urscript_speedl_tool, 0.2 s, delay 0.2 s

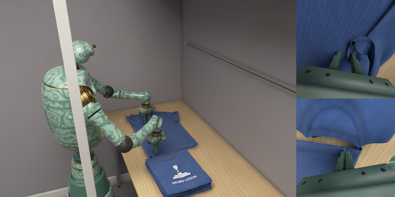R 8 1019 1457, -1 100 0, -69 -1 -72, 3. L -57 1047 1913, -1 100 0, -84 -1 -55, 30. Base. Camera 1072, -2 41 91, 100 4 0

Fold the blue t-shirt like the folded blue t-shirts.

speedl(in_tool([0.000, 0.000, 0.000, 0.00, 0.00, 0.00]), a=5) # right
rq_move(254) # right
speedl(in_tool([-0.002, -0.012, -0.147, 0.01, 0.00, -0.13]), a=5) # left
rq_move(184) # left
set_base([0.000, 0.000, 0.00])
